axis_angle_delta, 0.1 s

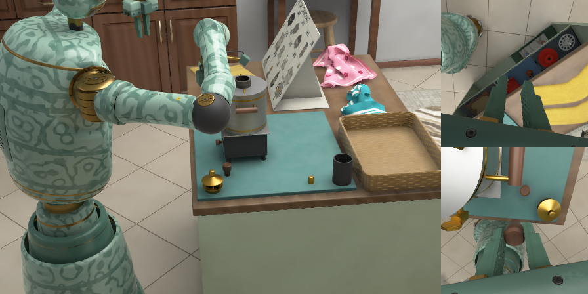R 421 -229 221, 0 2 -100, -5 -100 -2, 24. L 402 330 257, -1 0 -100, 95 32 -1, 19. Base. Camera -177 -1683 1024, 33 79 -51, 91 -41 -4

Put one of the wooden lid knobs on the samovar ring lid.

right position: 2.7 0.4 4.7; rotation: 0.00 -0.01 1.00 20.9; gripper: 0.0
left position: 0.0 0.0 0.0
